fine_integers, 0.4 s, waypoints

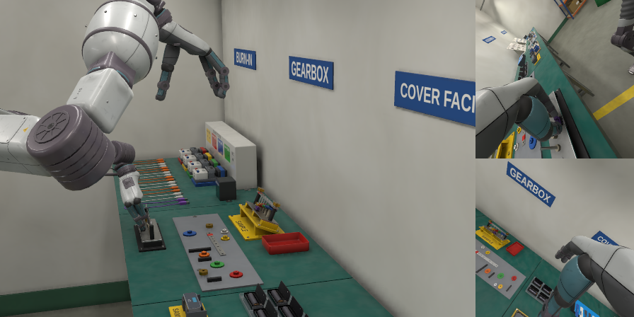R 630 -289 539, 0 0 -100, 100 0 0, 119, tips 21 -14 152, 30 130 154, 6 130 155. L 582 228 54, 31 1 -95, 6 100 3, 4, tips 22 -41 153, 24 -74 155, 9 -56 78. Base. Camera 266 -1655 691, 32 92 -22, 94 -34 -2
63046,-28925,53884,-22215,-22200,-27,11900,2126,-1356,15191,2996,12957,15361,573,13025,15452,58200,22765,5441,866,28284,302,389,2159,-4054,15339,2381,-7405,15499,883,-5561,7805,0,0,0

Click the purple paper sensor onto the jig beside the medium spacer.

63003,-28970,53890,-22215,-22200,-29,11900,2124,-1353,15192,2996,12954,15362,572,13022,15453,58146,22955,5279,726,28316,-630,0,2348,-4966,15113,2534,-6575,15204,882,-5567,7802,7,3,-3
